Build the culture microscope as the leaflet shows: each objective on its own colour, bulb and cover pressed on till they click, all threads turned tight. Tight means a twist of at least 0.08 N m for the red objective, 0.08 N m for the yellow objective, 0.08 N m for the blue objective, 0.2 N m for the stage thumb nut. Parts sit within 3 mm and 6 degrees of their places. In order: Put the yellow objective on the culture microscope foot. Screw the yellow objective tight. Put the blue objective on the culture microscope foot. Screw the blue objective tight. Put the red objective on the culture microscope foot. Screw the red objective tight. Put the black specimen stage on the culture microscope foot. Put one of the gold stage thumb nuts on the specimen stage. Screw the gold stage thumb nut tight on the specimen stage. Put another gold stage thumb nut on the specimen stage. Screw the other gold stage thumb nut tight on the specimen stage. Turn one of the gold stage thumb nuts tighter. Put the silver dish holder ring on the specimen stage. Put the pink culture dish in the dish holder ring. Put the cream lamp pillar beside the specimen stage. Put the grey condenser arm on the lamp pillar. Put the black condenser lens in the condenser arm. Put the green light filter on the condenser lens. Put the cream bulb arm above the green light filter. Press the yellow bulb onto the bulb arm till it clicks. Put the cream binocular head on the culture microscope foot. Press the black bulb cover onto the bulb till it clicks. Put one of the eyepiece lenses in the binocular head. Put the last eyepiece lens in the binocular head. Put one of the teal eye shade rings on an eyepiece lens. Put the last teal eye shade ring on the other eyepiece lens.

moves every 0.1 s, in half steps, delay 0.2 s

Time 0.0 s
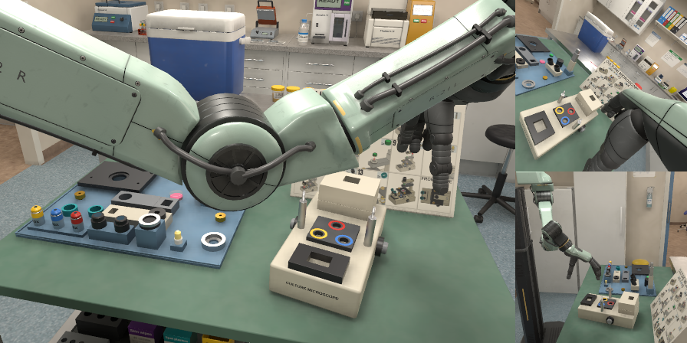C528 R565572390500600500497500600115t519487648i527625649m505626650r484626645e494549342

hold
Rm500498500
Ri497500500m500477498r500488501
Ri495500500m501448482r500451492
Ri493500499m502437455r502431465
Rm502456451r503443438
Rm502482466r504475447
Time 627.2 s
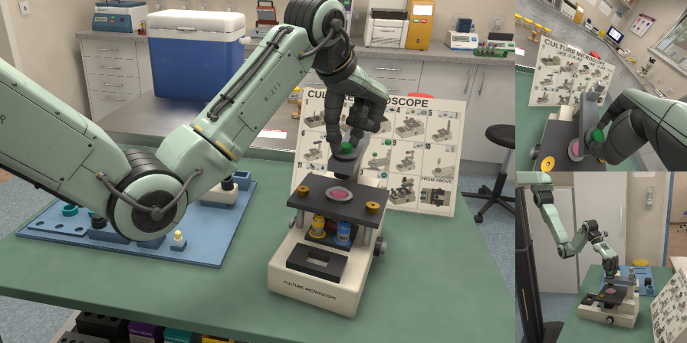C528 R543579425502600504580496559015t520531649i521577650m508554575r487551567e464574361

Rt500496499i498509499m500498509r500498506
Rt499500500i499504500m500498509r500500508
R500496500t500502500i499500500m500500507r500499507
R500486500i500498500m500501504r500499506
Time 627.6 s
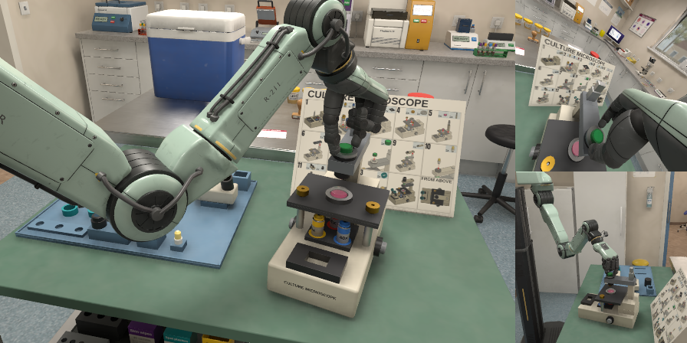C528 R543580425502600504580497559023t520527648i520584650m508552581r487549571e464574361

R499476498t500501500i500498500m500500503
R499472498m500500502
R496474497
R489484492
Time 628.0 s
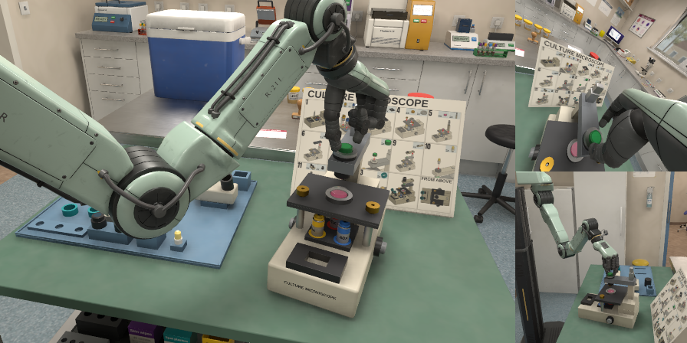C528 R543577425502600504580497559021t520528648i520585650m508552588r487549579e465573362

R481496485
R476500481
R477502483
R485510488
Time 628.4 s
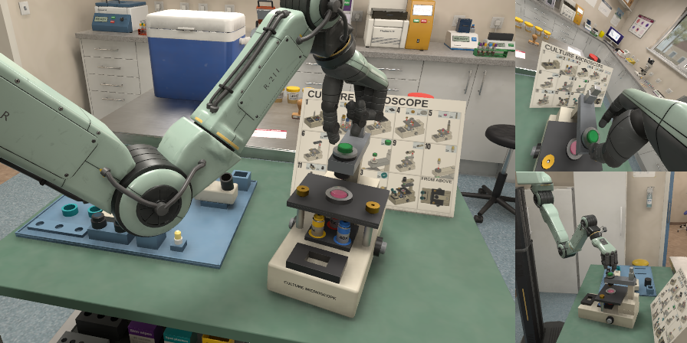C528 R541573423502600504580496559020t520529648i520584650m508552589r487549579e465573362

R494514494
R499514498
R500512500
R500510500
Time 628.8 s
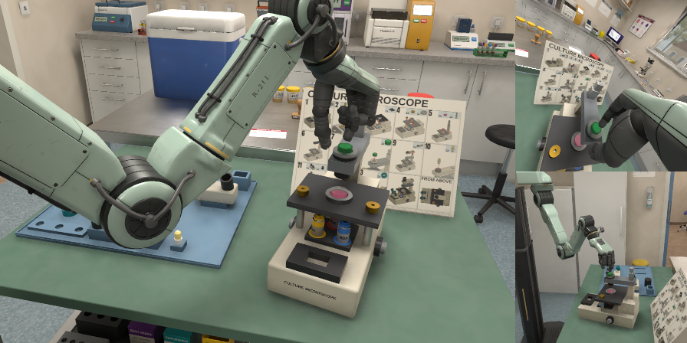C528 R537575420502600504580496559020t520529648i520584650m508552589r487549579e462576360

R500508500
R500508500
R498508501
hold
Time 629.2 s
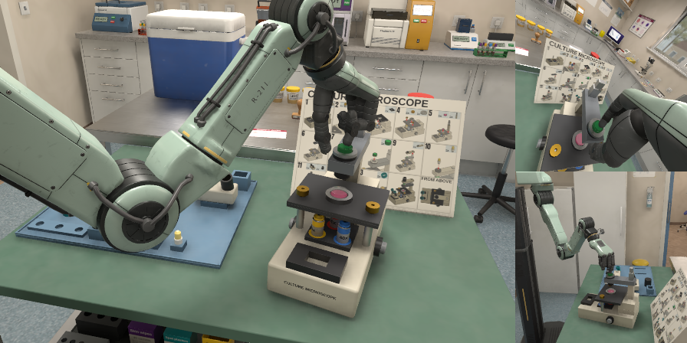C528 R538577420502600504580496559020t520529648i520584650m508552589r487549579e461577359

R501508502
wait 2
R498502501
R498494501i500500501
R500486500
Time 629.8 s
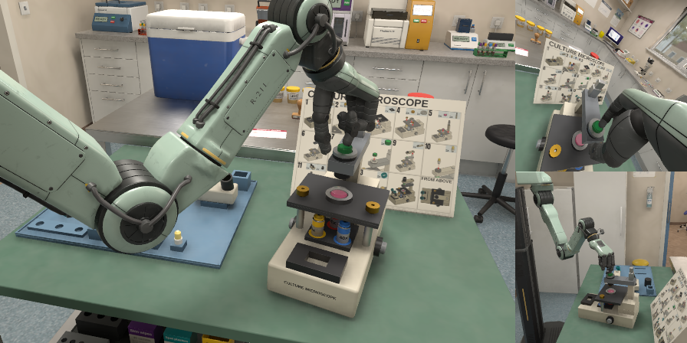C528 R538577420502600504580496559020t520529648i520583650m508552589r487549579e461577359

R500478500
R499478498
R499482498i500500499
R500488500
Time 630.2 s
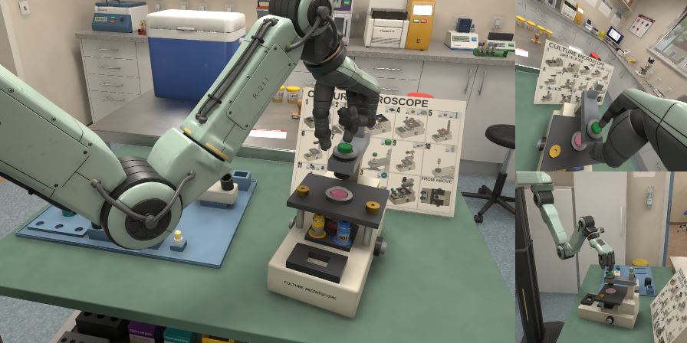C528 R538575420502600504580496559020t520528648i520584651m508552589r487549579e462576360

hold
hold
hold
hold
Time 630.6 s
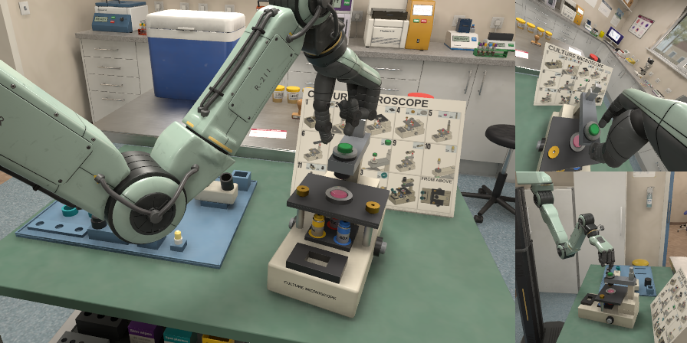C528 R537572420502600504580497559020t520528648i520584650m508552589r487549579e464575361

Rt500496501i500506502m499500505
Rt500483502i502518503m498505525
Rt500469501i505530501m498532550
Rt500466498i509531497m500561551
Rt500476497i507521497m502564531
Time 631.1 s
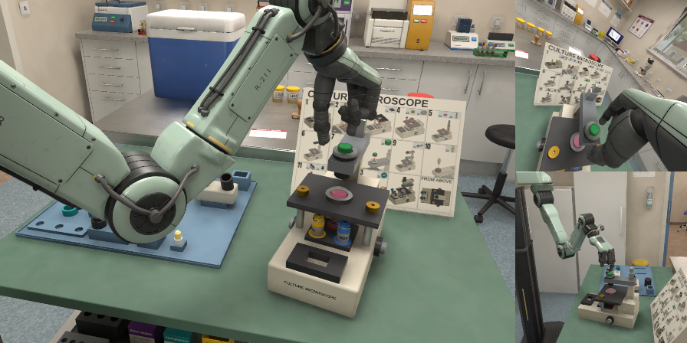C528 R537572420502600504580497559039t519517650i521598653m506553608r487549579e463575361

Ri505511497m502538507
Rm501518500
hold
hold
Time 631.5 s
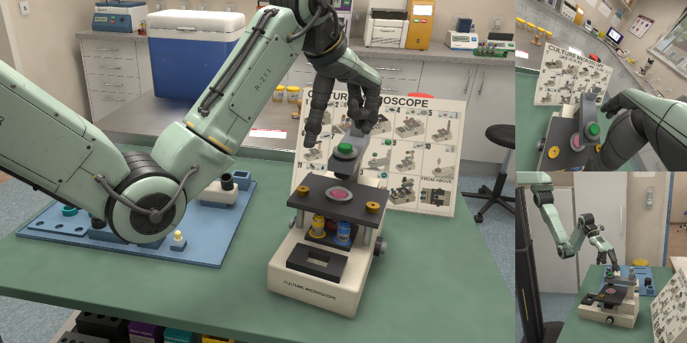C528 R537572420502600504580497559115t519487648i530623650m508620650r487549579e463575361

R492484502498498501500t500501501i501501500m500497500
R478474505498496501500t500505501i501498499m500493500
R450488513497490499500t500508501i501495499m500491500
R424512522495484498500t500510501i500492499m500490500
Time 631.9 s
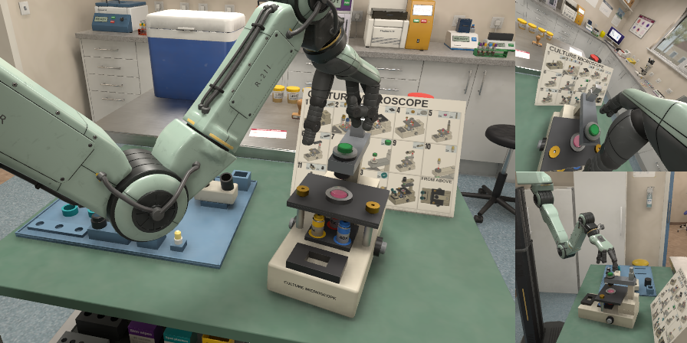C528 R536570421501600503580497560115t519488648i530621651m508624650r487549579e464574361

R410532527493482499500t500509501i500491500m500490500
R409544525495482498500t500506500i500490500m500489500
R411550524495484498500t500504499i500489500m500489500
R413552524493484499500t500504498i500489500m500489500
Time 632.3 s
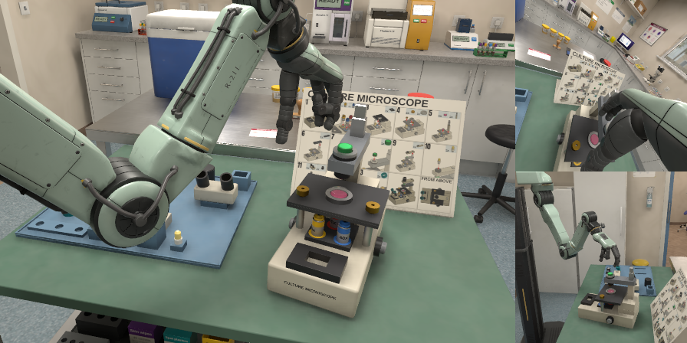C528 R520573425503600500572498569091t519500651i531610650m508611650r487549579e457578363

R413552524493482499500t500507499i500496500m500495500
R411550524495482498500t500509500i500497500m500496500
R412550526495482498500t500505500
R411552524495482498500t500505500i500498500
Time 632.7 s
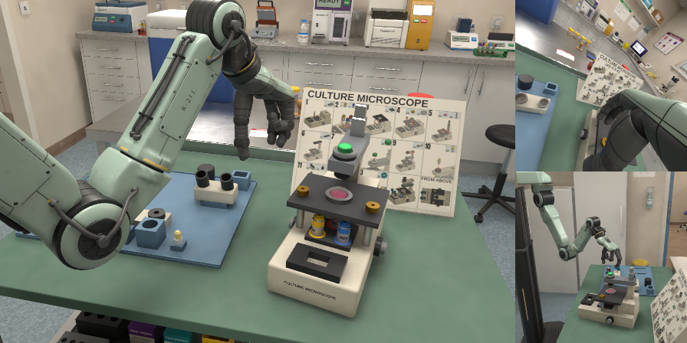C528 R498586431505600495562501579072t519508649i531599650m508599650r487549579e440587360

R413552524495484498500t500504500
R413552524496484500500t500501500m500499500
R411550524496482500500t500504500i500497500m500497500r500500499
R411550524495482498500t500501500i500499500m500499500r500500501
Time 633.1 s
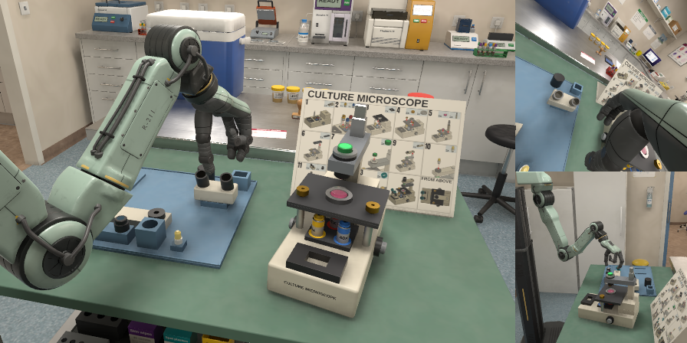C528 R481596435508599492552503585065t520513649i531597650m508598650r487549579e431591356

R411550524496482497500t500502500i500501500m500501500r500500501
R413552524496482497500
R413552524496482497500i500501500
R411552524496484497500
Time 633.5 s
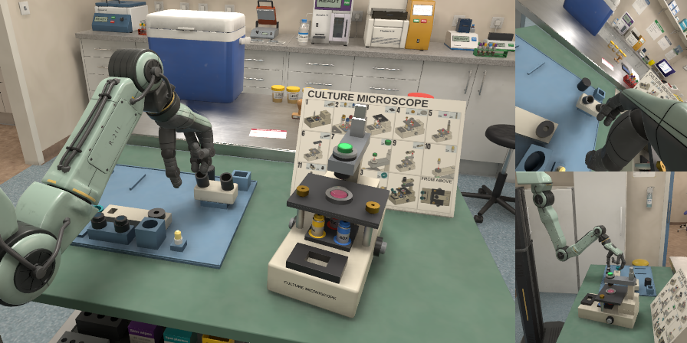C528 R462607441511599489540505591063t520515649i531597650m508597650r487549580e421595351

R411552524495484498500
R413550524495482498500
R419548522496484497500
R429542520499486498500
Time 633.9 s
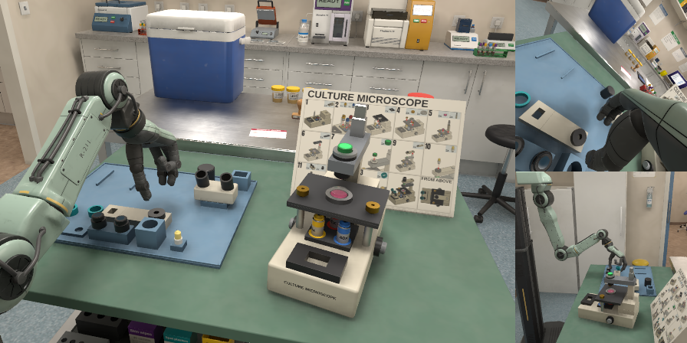C528 R443619446515598487529509595063t520515649i531597650m508597650r487549580e414596348

R446530513499488498500
R464520508498492501500
R482510505
hold
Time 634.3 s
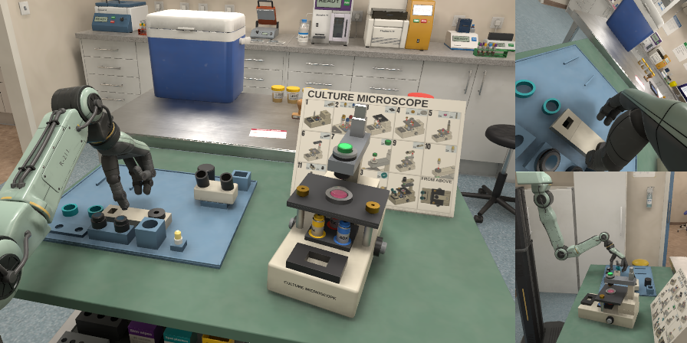C528 R429627449519597486519510598063t520515649i531597650m508597650r487549580e411597347

hold
hold
hold
hold
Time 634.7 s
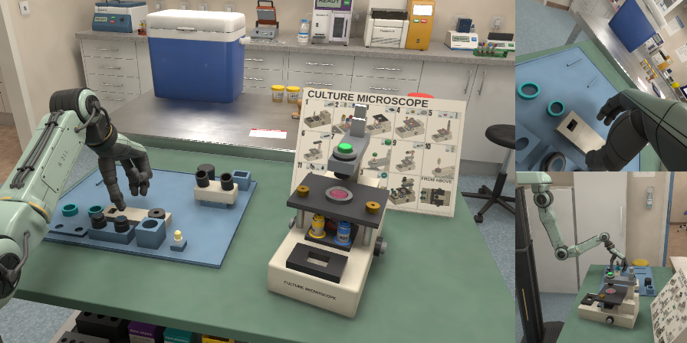C528 R427628450518597486518511598063t520515649i531597650m508597650r487549580e410597347

hold
R501512502
R501526502499500498500
R502530499
R500528500
R499528498
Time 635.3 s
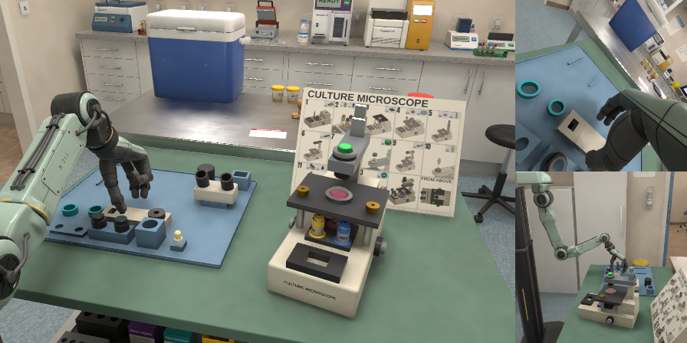C528 R428630450518597486519511598063t520515649i531597650m508597650r487549580e410597346

R499526498t500502500i500498500m500498500
R502522499t500505500i500495500m500495500
R500518500i500495500m500495500
R500510500t500499500i500495500m500495500
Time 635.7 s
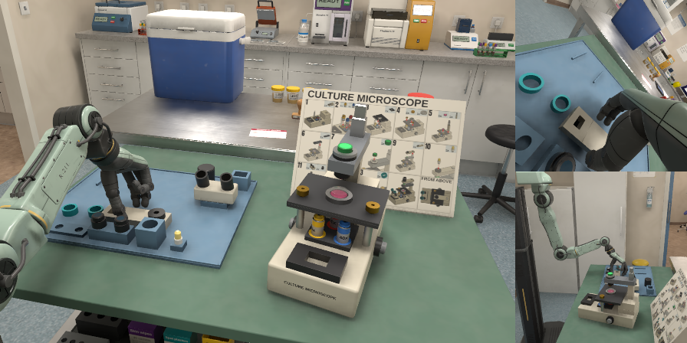C528 R428636450519597486519511598062t520516649i531597650m508597650r487549580e410597345

Rt500499500i500495500m500495500
Ri500495500m500495500
Ri500494500m500495500
Ri500494500m500495500
